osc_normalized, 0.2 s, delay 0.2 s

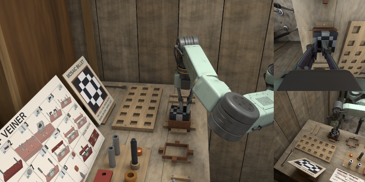R 550 -56 89, 0 0 -100, 100 -1 0, 11. Base. Camera 541 889 675, 18 -86 -48, -98 -18 -4

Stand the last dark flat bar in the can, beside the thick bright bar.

[0.000, 0.000, -0.005, 0.012, 0.007, 0.000, 0.64, 0.000, 0.000, 0.000]
